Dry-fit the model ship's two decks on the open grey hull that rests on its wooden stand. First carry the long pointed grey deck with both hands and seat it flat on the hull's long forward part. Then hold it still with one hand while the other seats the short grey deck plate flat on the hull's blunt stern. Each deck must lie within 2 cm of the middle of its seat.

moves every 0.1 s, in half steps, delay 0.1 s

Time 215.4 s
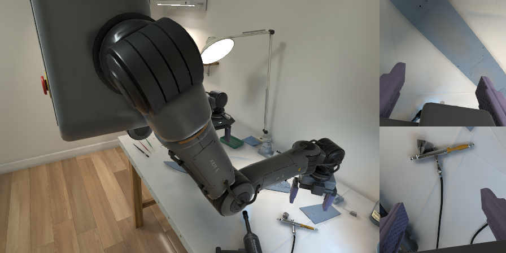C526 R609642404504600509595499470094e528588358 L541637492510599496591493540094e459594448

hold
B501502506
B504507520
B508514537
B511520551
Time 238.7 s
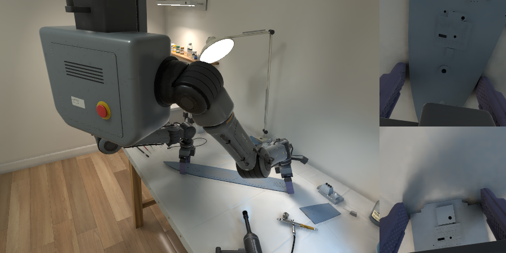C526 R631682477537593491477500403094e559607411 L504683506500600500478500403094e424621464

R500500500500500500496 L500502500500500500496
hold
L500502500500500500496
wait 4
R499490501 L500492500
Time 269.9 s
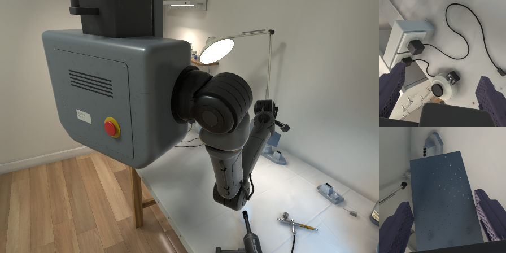C526 R595622493533578554458563434080e540620392 L494625553533578554459563434094e427621458

B508524495
B510530494
B511535493
B512540492
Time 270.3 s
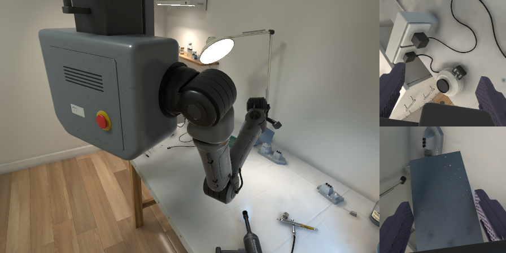C526 R589622500533578553457563435080e533620399 L489625562534577553458563435094e421621467

B514545491
B516549491
B517554490
B518557489
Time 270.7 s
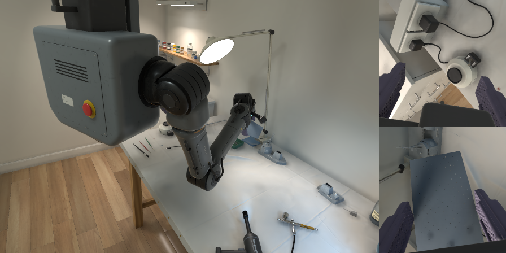C526 R578622513535578552455563436080e520620413 L479625578535578552456563436094e410621483

B520560488
B521563487
B521565487
B521567487
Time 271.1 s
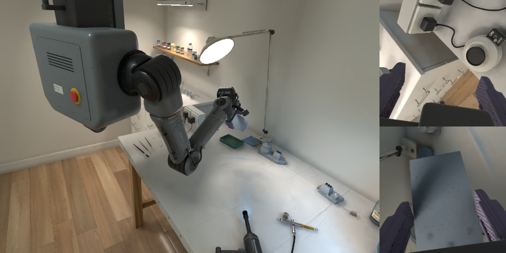C526 R564622530537578551453563438080e502620432 L468625599537577551453563438094e395621507

B522568487
B522569486
B522569486
B522568487
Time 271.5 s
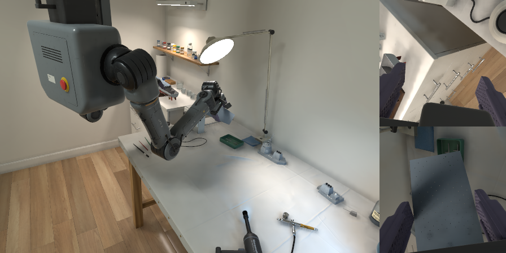C526 R549622550539578549450563440080e484620454 L456625622539577550451563440094e380621533

B522567487
B521566487
B520563488
B520561488
